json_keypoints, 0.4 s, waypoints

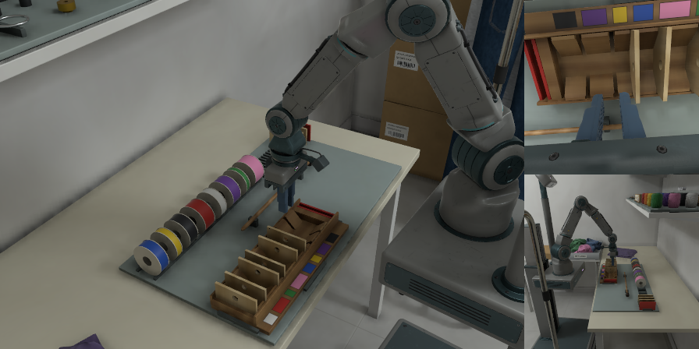R 420 195 134, 0 0 -100, -10 99 0, 17. Base. Camera -145 1001 897, 51 -65 -57, -79 -61 -2
{"arm": {"points": [420.1, 194.7, 253.6, 421.7, 176.7, 133.6, 417.9, 213.7, 133.7]}, "base": [0.0, 0.0, 0.000]}

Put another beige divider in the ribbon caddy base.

{"arm": {"points": [512.9, 68.5, 246.5, 514.2, 50.3, 126.4, 510.4, 87.3, 126.5]}}
